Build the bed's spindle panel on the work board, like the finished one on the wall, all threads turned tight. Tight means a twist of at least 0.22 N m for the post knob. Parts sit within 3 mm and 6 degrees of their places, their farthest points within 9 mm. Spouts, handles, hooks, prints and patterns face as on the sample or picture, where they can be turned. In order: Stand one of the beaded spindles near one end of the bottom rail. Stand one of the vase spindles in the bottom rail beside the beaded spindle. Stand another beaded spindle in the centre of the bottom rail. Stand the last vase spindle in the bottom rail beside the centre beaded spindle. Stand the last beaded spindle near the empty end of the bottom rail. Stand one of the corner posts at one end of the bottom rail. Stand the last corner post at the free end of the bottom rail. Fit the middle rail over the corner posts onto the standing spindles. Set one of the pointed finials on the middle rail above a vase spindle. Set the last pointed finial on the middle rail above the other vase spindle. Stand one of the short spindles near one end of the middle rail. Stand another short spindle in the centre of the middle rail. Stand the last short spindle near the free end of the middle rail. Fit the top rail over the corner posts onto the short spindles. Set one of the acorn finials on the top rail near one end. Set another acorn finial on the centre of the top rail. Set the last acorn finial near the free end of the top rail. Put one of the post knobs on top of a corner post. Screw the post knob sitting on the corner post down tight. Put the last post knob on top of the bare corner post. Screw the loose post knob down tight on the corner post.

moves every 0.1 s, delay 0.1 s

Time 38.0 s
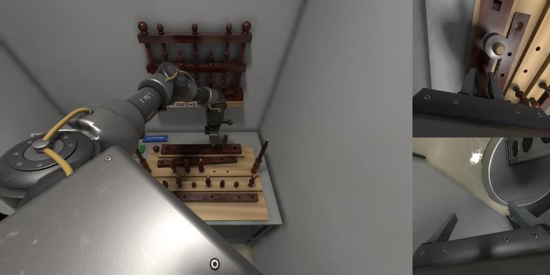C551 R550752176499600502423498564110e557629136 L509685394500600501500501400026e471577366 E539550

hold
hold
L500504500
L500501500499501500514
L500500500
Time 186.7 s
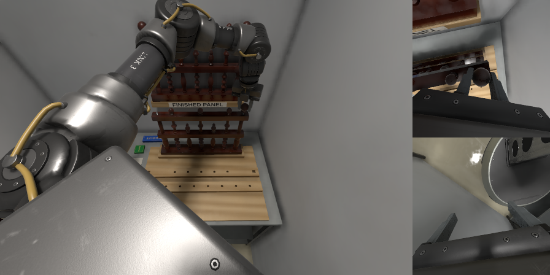C551 R550752175499600502423498564110e557629136 L542625393509599512591496459034e481538364 E539550

L500507500
L500506500
hold
hold
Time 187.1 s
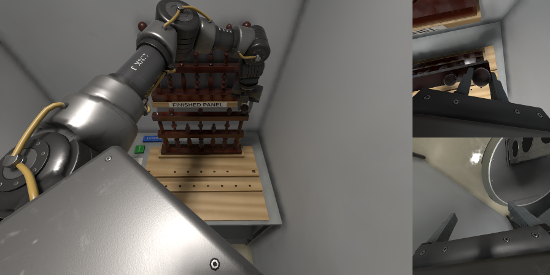C551 R550752175499600502423498564110e557629136 L543625393510599513591496459034e482538365 E539550

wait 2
L499505501
L499504501
L500503501
L500503501
hold
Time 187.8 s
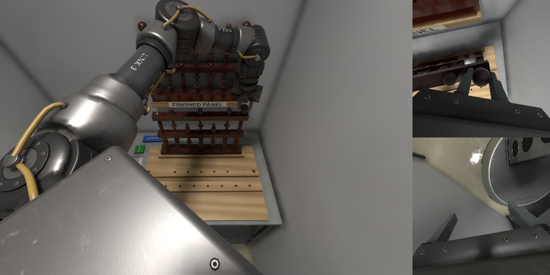C551 R550752175499600502423498564110e557629136 L543625393509599512591496459034e482538365 E539550

L501503500
L501503499
L500503498
hold
L499502500
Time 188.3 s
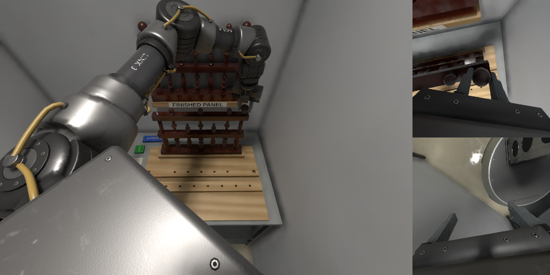C551 R550752175499600502423498564110e557629136 L543625393509599513591497459034e481538365 E539550

L498502500
L498503501
L498503501
L498503502
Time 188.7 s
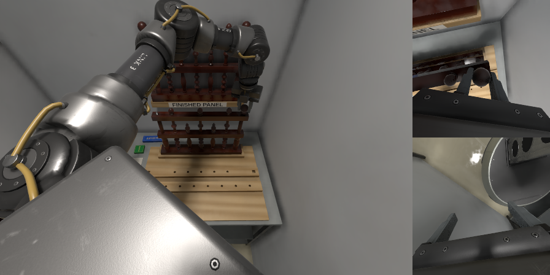C551 R550752175499600502423498564110e557629136 L542625393510599512591496459034e481538365 E539550

hold
L500503502
hold
L501503502
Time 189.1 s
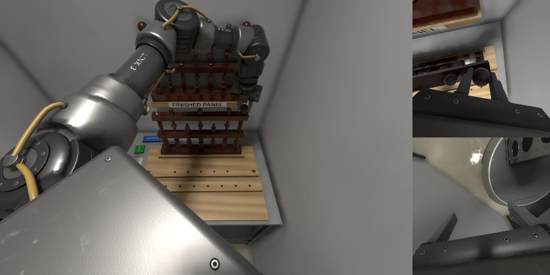C551 R550752175499600502423498564110e557629136 L542625394509599512591496459034e481538365 E539550

L501503501
L502503501
L503503500
L502503499
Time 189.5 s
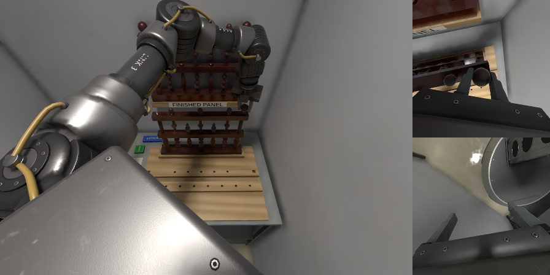C551 R550752175499600502423498564110e557629136 L543625394509599512591497459034e482538364 E539550

L501503498
L501503498500500500500
hold
L500502498
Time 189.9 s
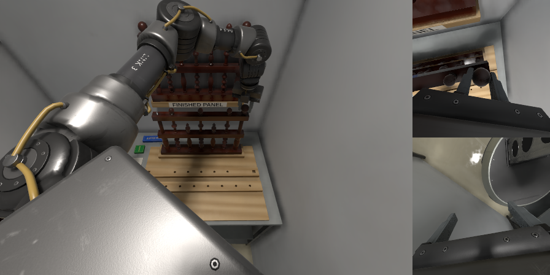C551 R550752175499600502423498564110e557629136 L543625393509599513591497459034e482538364 E539550

hold
L499503499
L499503499
L498503499
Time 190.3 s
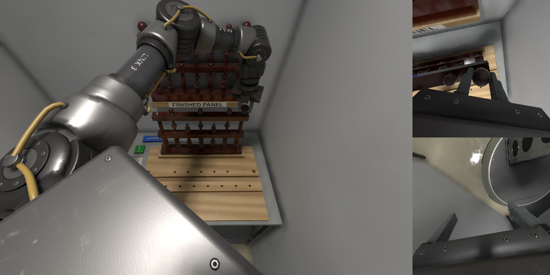C551 R550752175499600502423498564110e557629136 L543625393509599513591497459034e481538364 E539550

L497502499
L496503500
L497503501
hold
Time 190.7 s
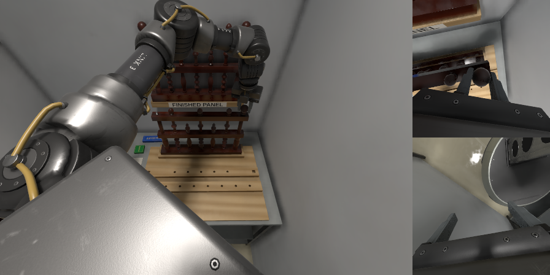C551 R550752175499600502423498564110e557629136 L542625392510599513591496459034e480538365 E539550

L498502502
L498503503
L497503503
L498503502
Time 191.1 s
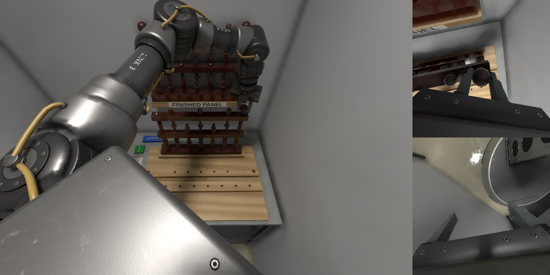C551 R550752175499600502423498564110e557629136 L542625393510599513591496459034e480538365 E539550

L498503502
L499503502
L499503502
L500503502
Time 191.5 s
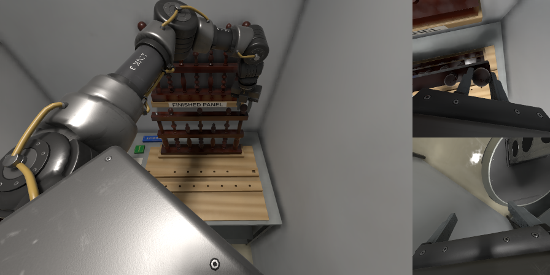C551 R550752175499600502423498564110e557629136 L542625394510599513591496459034e481539365 E539550

L500503502
L501503502
L502503502
L503503501
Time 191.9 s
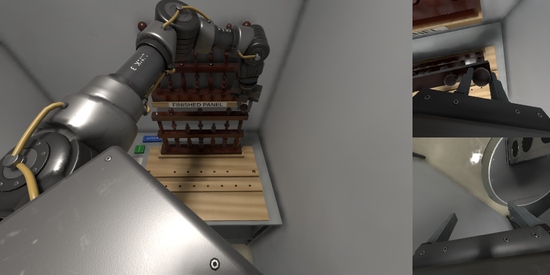C551 R550752175499600502423498564110e557629136 L542625394509599513591497459034e482539365 E539550

L503503500
hold
L501503499
L502503499
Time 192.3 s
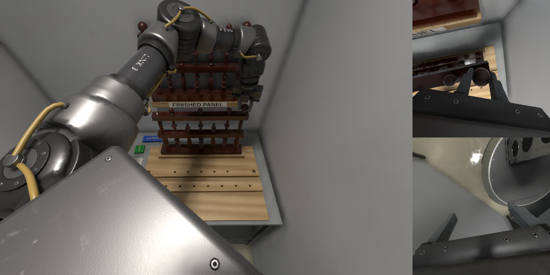C551 R550752175499600502423498564110e557629136 L543625394509599513591497459034e482539364 E539550

L502503499
L502503498
L502503498
hold
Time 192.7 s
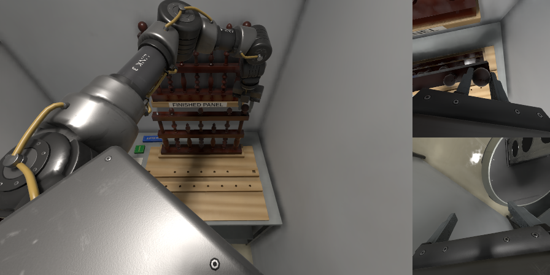C551 R550752175499600502423498564110e557629136 L543625393509599513591497459034e483539364 E539550

L502502499
L502502498
L501503497
hold
L499502499
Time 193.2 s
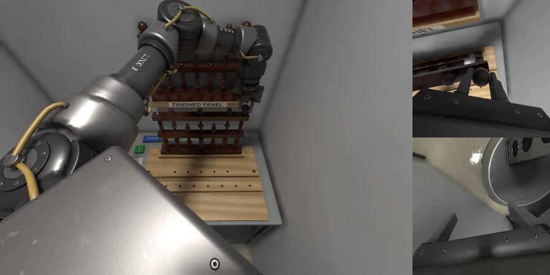C551 R550752175499600502423498564110e557629136 L543625392509599513591497459034e482539364 E539550

hold
L498503499
L497503500
L496503500
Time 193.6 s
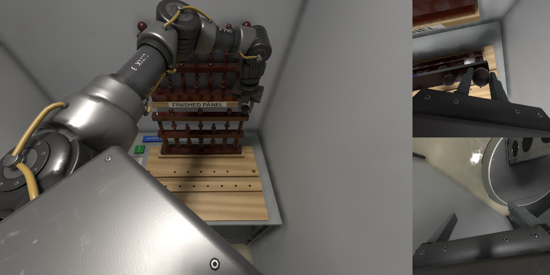C551 R550752175499600502423498564110e557629136 L543625392509599513591497459034e481539365 E539550

L496502500
L497502500
L497503501
hold
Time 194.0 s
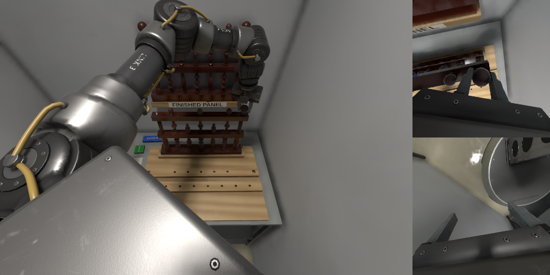C551 R550752175499600502423498564110e557629136 L542625392510599513591496459034e480539365 E539550

L497503502
hold
L496503502
L496503503
